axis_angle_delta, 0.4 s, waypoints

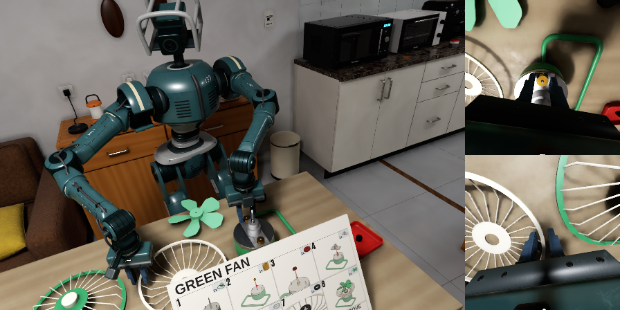R 478 -443 41, 1 -1 -100, -52 -86 0, 22. L 523 -90 91, 0 0 -100, 39 92 0, 28. Base. Camera 1110 -497 759, -72 46 -52, 58 81 -9

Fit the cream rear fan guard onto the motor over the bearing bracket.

right position: 0.0 0.0 0.0; rotation: -0.10 -0.72 -0.68 0.1; gripper: 0.1
left position: -0.1 0.0 0.0; rotation: 0.06 0.09 0.99 0.3
base: 0.0 0.0 0.0
